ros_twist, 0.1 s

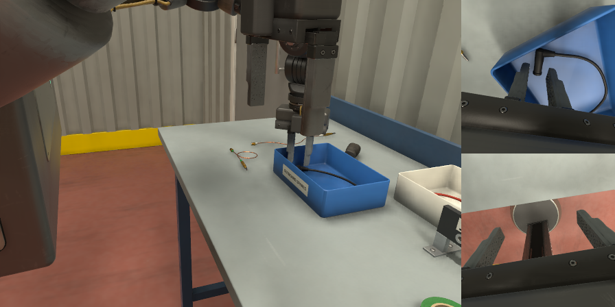R 371 -111 264, 0 0 -100, 0 -100 0, 110. L 613 191 45, 0 0 -100, 72 -69 0, 26. Base. Camera 169 -441 365, 37 85 -38, 92 -39 2

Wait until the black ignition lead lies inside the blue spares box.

right_twist: {linear: {x: 0.000, y: 0.000, z: 0.000}, angular: {x: 0.00, y: 0.00, z: 0.00}}
right_gripper: {position: 0.110}
left_twist: {linear: {x: -0.011, y: -0.004, z: 0.193}, angular: {x: 0.00, y: 0.00, z: 0.00}}
left_gripper: {position: 0.029}
cmd_vel: {linear: {x: 0.000, y: 0.000}, angular: {z: 0.00}}
